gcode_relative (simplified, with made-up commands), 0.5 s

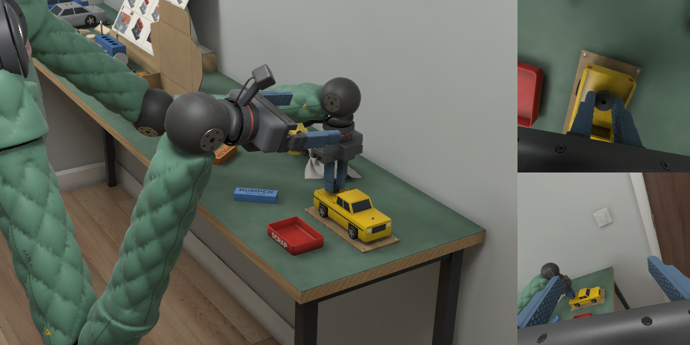R 536 -464 442, 92 33 -20, 29 -93 -21, 110. L 792 -11 74, -2 0 -100, 96 28 -2, 22. Base. Camera 71 -1605 935, 29 85 -43, 95 -32 0

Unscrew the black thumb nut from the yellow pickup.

T1 G91 G1 X0.6 Y0.2 Z-0.2
T2 G91 G1 X-5.3 Y-0.2 Z0.1 A0.2 B1.5 C0.4 S12.2
M100 (base) 0.4 0.0 0.0
